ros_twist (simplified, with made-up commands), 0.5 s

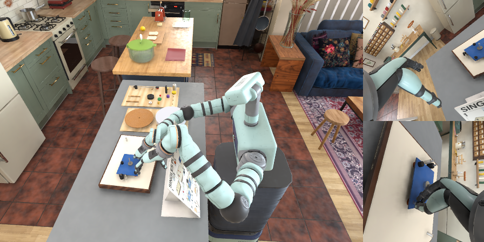R 633 35 82, 19 -42 -88, 74 65 -15, 7, tips 13 28 104, 19 43 105, 5 50 105. L 496 334 391, 0 -1 -100, -98 -20 0, 81, tips 13 10 103, 18 -89 104, 3 -90 105. Base. Camera 365 821 1089, 3 -74 -68, -100 -5 1

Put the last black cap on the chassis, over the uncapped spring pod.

right_twist: {linear: {x: -0.001, y: 0.002, z: -0.012}, angular: {x: 0.02, y: -0.04, z: 0.00}}
right_gripper: {position: 0.000}
right_thumb: {thumb_x: 0.000, thumb_y: 0.000, thumb_z: 0.000}
right_index: {index_x: 0.000, index_y: 0.000, index_z: 0.000}
right_middle: {middle_x: 0.000, middle_y: 0.002, middle_z: 0.001}
left_twist: {linear: {x: 0.000, y: 0.000, z: 0.000}, angular: {x: 0.00, y: 0.00, z: 0.00}}
left_gripper: {position: 0.081}
left_thumb: {thumb_x: 0.000, thumb_y: 0.000, thumb_z: 0.000}
left_index: {index_x: 0.000, index_y: 0.000, index_z: 0.000}
left_middle: {middle_x: 0.000, middle_y: 0.000, middle_z: 0.000}
cmd_vel: {linear: {x: 0.000, y: 0.000}, angular: {z: 0.000}}
